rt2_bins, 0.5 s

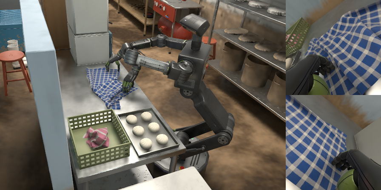R 661 -71 817, 3 -5 -100, 91 42 0, 68, tips 15 5 125, 21 88 126, 4 89 125, -13 89 122, -27 91 108. L 432 129 816, -4 1 -100, -32 -95 0, 68, tips 15 -5 124, 21 -88 125, 4 -89 125, -12 -89 122, -28 -91 109. Camera -194 1588 1804, 28 -79 -55, -93 -37 7

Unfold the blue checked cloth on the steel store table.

0 128 127 124 128 128 128 74 128 128 128 128 128 128 128 128 128 128 128 128 128 128 128 127 128 125 128 128 128 73 128 128 128 128 128 129 128 128 128 128 128 128 128 128 128
